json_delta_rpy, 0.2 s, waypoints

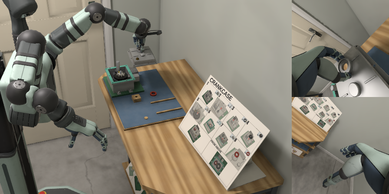R 317 -464 405, 0 0 -100, 100 0 0, 81, tips 13 -10 103, 18 89 104, 3 90 105, -11 90 102. L 521 477 213, 2 -1 -100, 26 -96 1, 38, tips 10 -14 105, 21 -64 105, 6 -65 105, -8 -36 47. Base. Camera 442 -1319 1190, 5 81 -58, 100 -6 0

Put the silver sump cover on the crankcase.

{"right": {"position": {"x": -0.3, "y": 0.0, "z": 0.1}}, "left": {"position": {"x": -38.8, "y": -7.3, "z": 6.2}, "rotation": {"roll": -0.4, "pitch": 0.3, "yaw": 0.5}, "grip": 0.29, "thumb": {"thumb_x": 4.4, "thumb_y": -35.8, "thumb_z": -12.9}, "index": {"index_x": -2.6, "index_y": 18.5, "index_z": -4.7}, "middle": {"middle_x": -0.8, "middle_y": 16.5, "middle_z": -5.1}, "ring": {"ring_x": 0.0, "ring_y": 0.0, "ring_z": -0.1}}, "base": {"forward": -0.1, "left": 0.0, "turn_left": 0.0}}
